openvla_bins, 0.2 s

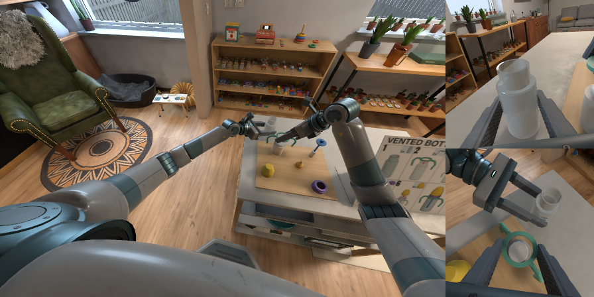R 282 -54 690, -29 22 93, 82 -45 36, 61. L 262 -111 821, 87 -6 49, 38 72 -58, 59. Base. Camera 622, 0 -63 -78

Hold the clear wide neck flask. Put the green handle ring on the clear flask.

127 108 110 128 123 123 112 128 128 128 128 128 128 98 128 128 128
